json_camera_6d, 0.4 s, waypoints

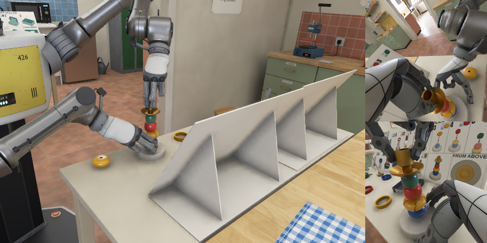R -133 71 894, 31 49 81, 86 22 -46, 78, tips 11 4 134, 26 98 136, 7 98 135, -11 43 72. L -96 -57 851, -5 91 41, -1 -41 91, 19, tips 15 -29 134, 26 -65 136, 7 -64 135, -11 -46 60. Base. Camera 473, 5 -91 -40
{"right": {"position": [-0.133, 0.071, 0.894], "rotation": [0.405, -0.842, 0.358, 0.862, 0.221, -0.456], "gripper": 0.078, "thumb": [0.011, 0.004, 0.134], "index": [0.026, 0.098, 0.136], "middle": [0.007, 0.098, 0.135], "ring": [-0.011, 0.043, 0.072]}, "left": {"position": [-0.096, -0.057, 0.851], "rotation": [-0.999, -0.045, -0.027, -0.007, -0.406, 0.914], "gripper": 0.019, "thumb": [0.015, -0.029, 0.134], "index": [0.026, -0.065, 0.136], "middle": [0.007, -0.064, 0.135], "ring": [-0.011, -0.046, 0.060]}, "base": [0.000, 0.000, 0.000]}

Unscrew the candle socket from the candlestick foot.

{"right": {"position": [-0.134, 0.080, 0.896], "rotation": [0.424, -0.835, 0.352, 0.859, 0.247, -0.448], "gripper": 0.079, "thumb": [0.011, 0.004, 0.134], "index": [0.025, 0.098, 0.136], "middle": [0.002, 0.099, 0.137], "ring": [-0.010, 0.043, 0.071]}, "left": {"position": [-0.098, -0.057, 0.851], "rotation": [-0.923, 0.111, -0.369, -0.381, -0.393, 0.837], "gripper": 0.004, "thumb": [0.017, -0.054, 0.127], "index": [0.024, -0.053, 0.131], "middle": [0.006, -0.055, 0.131], "ring": [-0.011, -0.046, 0.060]}, "base": [0.000, 0.000, 0.000]}
